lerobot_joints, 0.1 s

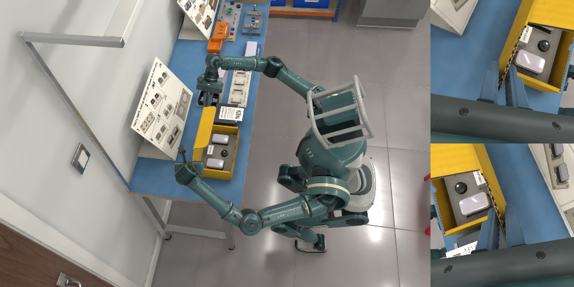R joints 100 34 -73 60 -64 88 -48, 593 -150 184, 11 62 -78, 99 -16 0, 10. L joints 90 30 -52 60 -79 96 -45, 594 152 182, 11 -64 -76, -98 -18 0, 10. Torso joints 202. Base. Camera 268 813 1480, 16 -50 -85, -98 -18 -8
{"right_j1.pos": 99.8, "right_j2.pos": 33.6, "right_j3.pos": -73.2, "right_j4.pos": 59.6, "right_j5.pos": -63.6, "right_j6.pos": 88.0, "right_j7.pos": -48.3, "right_grip.pos": 9, "left_j1.pos": 89.7, "left_j2.pos": 30.2, "left_j3.pos": -51.9, "left_j4.pos": 60.2, "left_j5.pos": -78.7, "left_j6.pos": 95.7, "left_j7.pos": -44.8, "left_grip.pos": 9, "t1.pos": 202.1, "forward.pos": 0.0, "left.pos": 0.0, "turn_left.pos": 0.0}

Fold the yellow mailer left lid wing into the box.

{"right_j1.pos": 99.8, "right_j2.pos": 33.8, "right_j3.pos": -73.3, "right_j4.pos": 60.2, "right_j5.pos": -63.7, "right_j6.pos": 87.6, "right_j7.pos": -47.6, "right_grip.pos": 9, "left_j1.pos": 89.5, "left_j2.pos": 30.5, "left_j3.pos": -51.9, "left_j4.pos": 61.1, "left_j5.pos": -78.8, "left_j6.pos": 95.4, "left_j7.pos": -44.0, "left_grip.pos": 9, "t1.pos": 202.1, "forward.pos": 0.1, "left.pos": 0.0, "turn_left.pos": 0.0}
